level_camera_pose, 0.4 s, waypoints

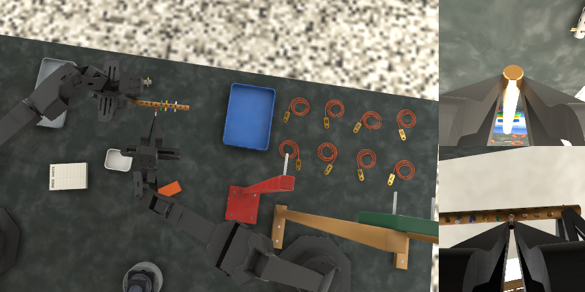R -172 855 206, 5 10 99, -99 -11 6, 3. L -225 847 254, 42 91 -1, 8 -2 100, 13. Camera 965, 0 99 16, 100 0 0
R457714302505510599401489506003 L444712314542591499508498600013

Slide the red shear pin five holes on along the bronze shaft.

R457713302505510599401489506001 L444712314541591499507498600009
